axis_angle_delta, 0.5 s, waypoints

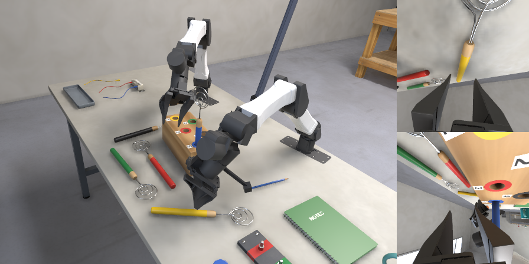R 515 9 155, 56 53 -64, -81 52 -28, 50. L 626 270 59, 47 -35 -81, 72 69 11, 50. Camera 1074 694 676, -60 -60 -53, -73 69 5

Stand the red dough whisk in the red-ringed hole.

right position: 5.0 -0.6 -6.0; rotation: -0.26 0.44 0.86 17.7
left position: 0.0 0.0 0.1; rotation: -0.01 -1.00 0.00 0.1
